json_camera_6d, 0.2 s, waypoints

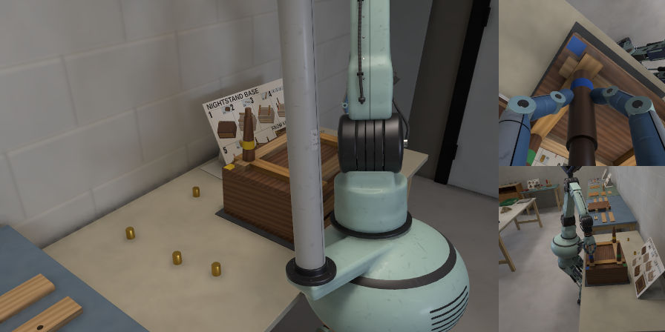R 336 -148 1295, 2 88 47, -54 41 -74, 24, tips 0 -20 146, 17 10 146, -18 10 146. Base. Camera 752, -1 -88 -47
{"arm": {"position": [0.336, -0.148, 1.295], "rotation": [0.842, 0.236, -0.486, -0.540, 0.406, -0.738], "gripper": 0.024, "thumb": [0.000, -0.020, 0.146], "index": [0.017, 0.010, 0.146], "middle": [-0.018, 0.010, 0.146]}, "base": [0.000, 0.000, 0.000]}

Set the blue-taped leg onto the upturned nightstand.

{"arm": {"position": [0.336, -0.145, 1.297], "rotation": [0.842, 0.237, -0.486, -0.540, 0.406, -0.738], "gripper": 0.009, "thumb": [0.000, -0.001, 0.136], "index": [-0.004, -0.004, 0.134], "middle": [0.003, -0.005, 0.133]}, "base": [0.000, 0.000, 0.000]}
